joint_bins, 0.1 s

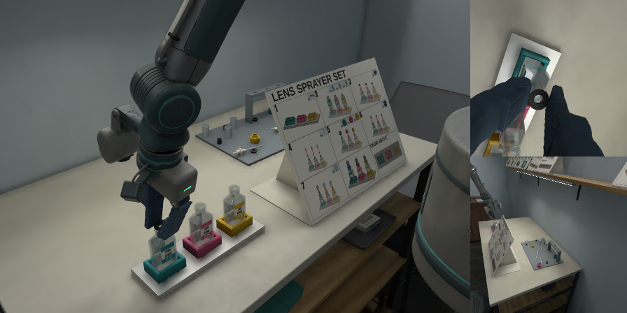R joints -49 53 97 -30 23 161, 472 430 117, 26 0 -97, 96 8 26, 20. Torso joints 322. Base. Camera 2 714 532, 61 -63 -48, -72 -70 -1

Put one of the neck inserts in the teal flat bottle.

128 128 128 128 128 128 53 128 128 128 128
